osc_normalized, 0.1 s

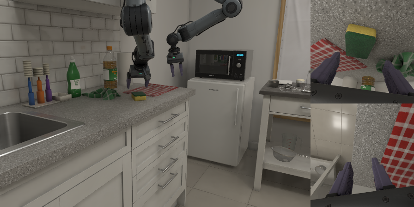R 90 -341 1028, -10 -16 -98, 95 28 -15, 40. L 209 -68 994, 39 -43 -81, 72 69 -1, 88. Base. Camera -479 1092 1220, 43 -87 -24, -89 -45 1

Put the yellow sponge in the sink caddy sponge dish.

[0.000, 0.000, 0.000, 0.000, 0.000, 0.000, 0.16, -0.007, -0.006, 0.001, 0.000, 0.000, 0.000, -0.87, 0.000, 0.000, 0.000]
